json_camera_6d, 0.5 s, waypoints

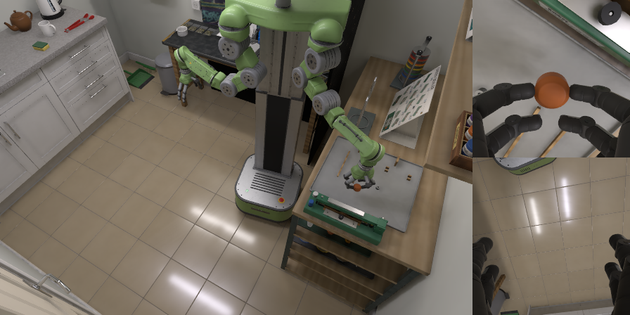R -272 -384 1836, 4 62 79, -61 64 -47, 126, tips 18 -74 147, 18 74 147, -18 74 147, -18 -74 147. L 561 129 1453, 5 62 79, -100 3 4, 31, tips 18 24 131, 18 -23 131, -18 -17 129, -18 16 129. Base. Camera 1341, -4 -62 -79
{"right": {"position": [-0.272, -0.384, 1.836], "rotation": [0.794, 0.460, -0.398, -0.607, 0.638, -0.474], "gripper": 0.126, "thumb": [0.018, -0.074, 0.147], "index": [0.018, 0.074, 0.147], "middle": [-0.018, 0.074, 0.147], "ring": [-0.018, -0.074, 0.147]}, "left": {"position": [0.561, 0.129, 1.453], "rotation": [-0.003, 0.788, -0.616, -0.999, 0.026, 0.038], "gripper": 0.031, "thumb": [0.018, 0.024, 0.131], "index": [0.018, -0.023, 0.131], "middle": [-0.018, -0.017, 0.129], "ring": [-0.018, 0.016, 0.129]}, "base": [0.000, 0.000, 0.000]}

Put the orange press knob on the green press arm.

{"right": {"position": [-0.272, -0.384, 1.836], "rotation": [0.794, 0.459, -0.398, -0.607, 0.638, -0.474], "gripper": 0.126, "thumb": [0.018, -0.074, 0.147], "index": [0.018, 0.074, 0.147], "middle": [-0.018, 0.074, 0.147], "ring": [-0.018, -0.074, 0.147]}, "left": {"position": [0.431, 0.143, 1.402], "rotation": [0.189, 0.768, -0.612, -0.981, 0.170, -0.090], "gripper": 0.017, "thumb": [0.019, 0.022, 0.130], "index": [0.018, -0.019, 0.130], "middle": [-0.018, -0.019, 0.130], "ring": [-0.018, 0.017, 0.130]}, "base": [0.000, 0.000, 0.000]}
